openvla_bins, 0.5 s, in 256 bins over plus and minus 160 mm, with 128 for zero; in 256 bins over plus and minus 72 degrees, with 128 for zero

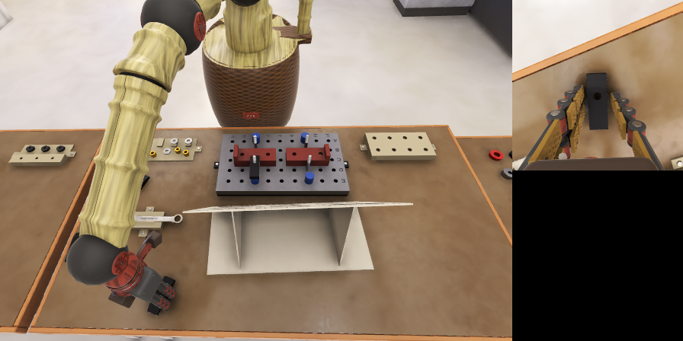R -232 296 643, 4 59 81, -94 -26 23, 38. Base. Camera 709, -4 -59 -81

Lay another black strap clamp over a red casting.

128 128 128 128 128 128 41 128 128 128
